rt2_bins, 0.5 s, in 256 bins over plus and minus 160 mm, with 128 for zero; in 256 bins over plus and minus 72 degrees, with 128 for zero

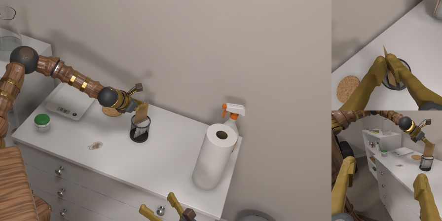R 464 -85 271, -26 96 -7, 93 23 -30, 100. L 621 390 185, 77 20 -60, 25 -97 0, 0. Camera 107 -564 1212, 40 60 -69, 89 -43 15

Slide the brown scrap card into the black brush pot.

0 128 128 128 128 128 128 0 126 132 83 124 127 128 255
